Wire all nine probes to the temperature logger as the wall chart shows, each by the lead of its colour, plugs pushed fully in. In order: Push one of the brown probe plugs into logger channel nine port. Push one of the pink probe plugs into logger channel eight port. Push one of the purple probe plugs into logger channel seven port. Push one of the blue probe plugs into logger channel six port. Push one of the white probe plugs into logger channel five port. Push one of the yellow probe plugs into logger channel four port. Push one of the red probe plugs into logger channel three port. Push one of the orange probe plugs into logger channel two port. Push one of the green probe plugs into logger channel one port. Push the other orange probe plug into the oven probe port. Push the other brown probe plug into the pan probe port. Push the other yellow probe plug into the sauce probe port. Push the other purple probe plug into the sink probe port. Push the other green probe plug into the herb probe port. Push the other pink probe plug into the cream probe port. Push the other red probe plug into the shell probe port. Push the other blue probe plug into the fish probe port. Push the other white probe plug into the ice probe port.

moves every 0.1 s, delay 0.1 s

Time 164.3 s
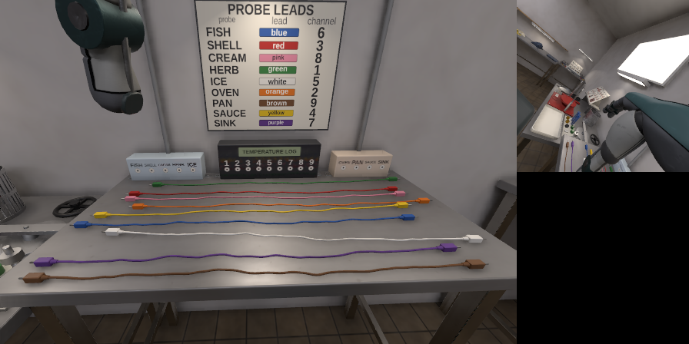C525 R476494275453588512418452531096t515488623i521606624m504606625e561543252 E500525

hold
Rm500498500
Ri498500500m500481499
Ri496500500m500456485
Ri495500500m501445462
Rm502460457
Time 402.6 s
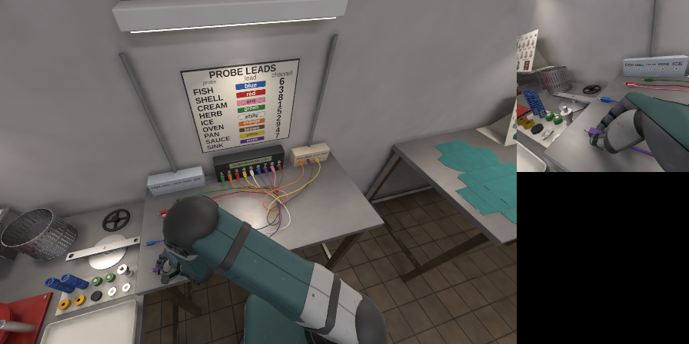C549 R410700308432567472462499592001t517535625i516559626m506544574e474581290 E500548

Rt502532484m500500497
Rm500500497
Rm500500497
Rm500500497
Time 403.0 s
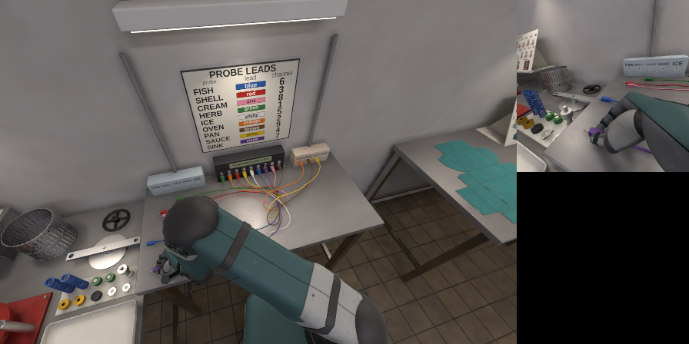C549 R410700308432567472462499592000t517537624i516558626m506544570e474581290 E500548

hold
R501501500m500500497
R501492500
R503481502m500500497
R511474508499503500500t502524489i505473487m500500497
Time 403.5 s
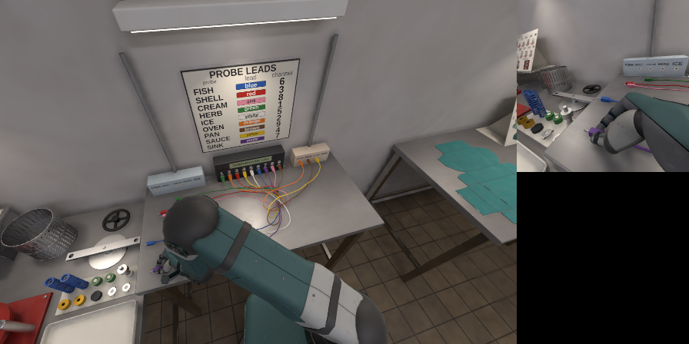C549 R410699308432568472462500592000t517537624i516558626m506544566e475579290 E500548

R520472514499505500500t500517494i503480492
R528472519499507499500t500514495i503484494m500501498
R533473523498508499500t501517493i504480492
R535473526498510500500t502521491i504477490
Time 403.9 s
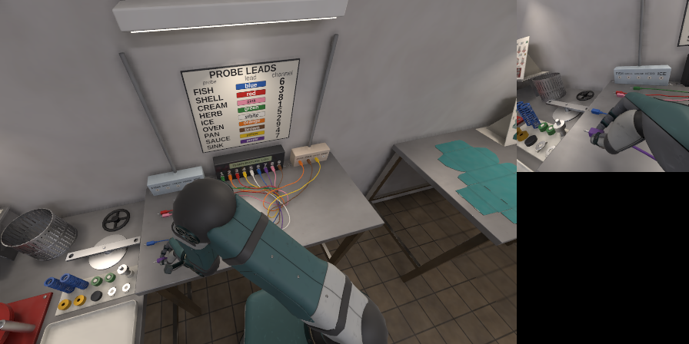C549 R418687314430568476468501595000t516536624i516558626m506544563e483568291 E500548

R535472528498510500500t502524490i503474488
R534473529498511500500t503527488i502471485
R534474530498511500500t505529486i503468483
R535477532498511499500t507531485i505467482m500500501
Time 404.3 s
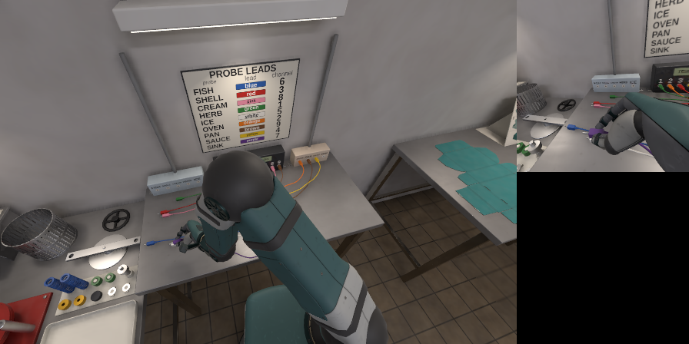C549 R432675326427567484483504598000t514537624i518558626m506545562e496556293 E500548

R536479533498512499500
R537482534498513500500i506468483
R538486535498513500500
R539489535499513500500
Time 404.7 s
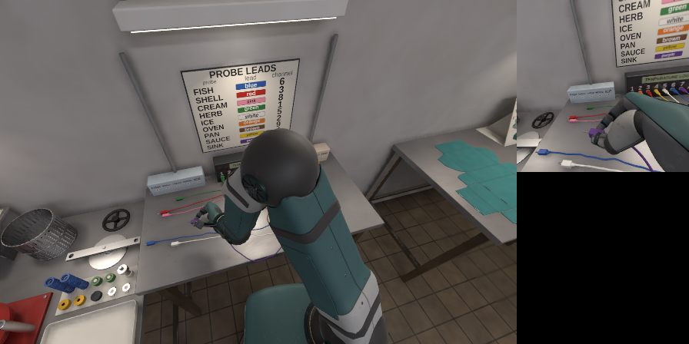C549 R447666340426567495501508600000t516537624i516558625m506545563e509548294 E500548

R541492534499513500500
R542495533498513500500
R544497533498514500500
R545500531499514500500
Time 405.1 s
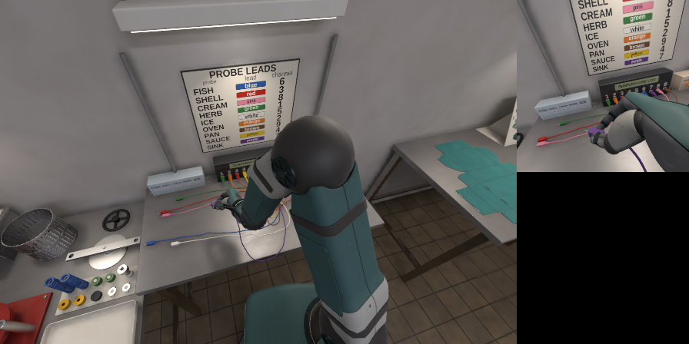C549 R464662355426567508520511597000t517537624i516558625m506545563e519545296 E500548

R546501529499513500500
R547502528499514500500
R549503527499514501500
R550504524499514501500
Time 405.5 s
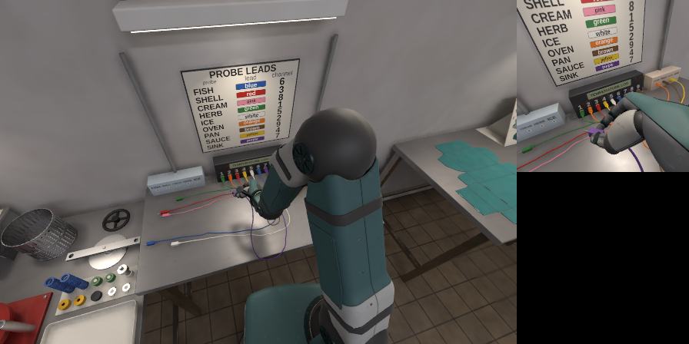C549 R483662368428566521539513591000t517537624i516558625m506545563e526544299 E500548

R550503523498514500500
R550503522498513500500
R551503521499513501500
R552503521499514501500
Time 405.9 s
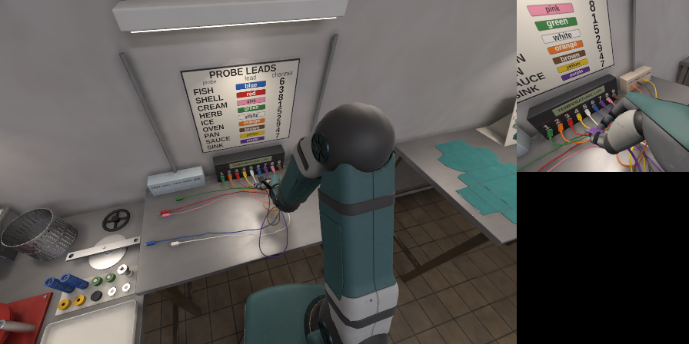C549 R504663378433566533556516581000t517537624i516558625m506545563e533545303 E500548

R552504521499513501500
R551504521499513501500
R551503522499513501500
R551503522499512501500
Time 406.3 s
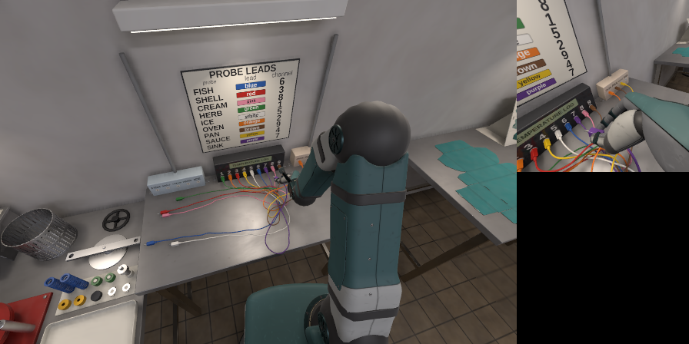C549 R525665387439565545570519569000t517537624i516558625m506545563e541547307 E500548

R550504523499512501500
R549504525499511501500
R548504526499510501500
R548504526499510501500
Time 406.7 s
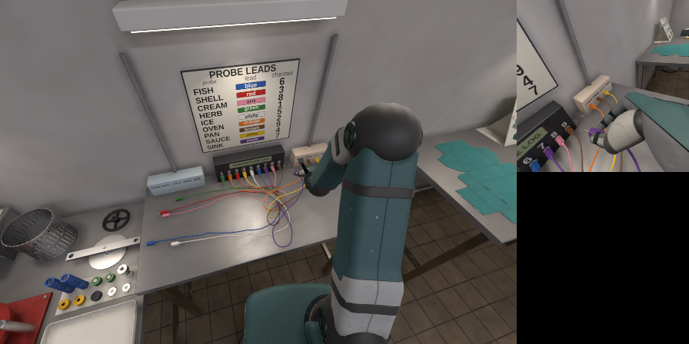C549 R543666396445565553579521557000t517537624i516558625m506545563e548550312 E500548

R548506526499510501500
R547511526499509501500
R545516526499508501500
R543521525499508501500
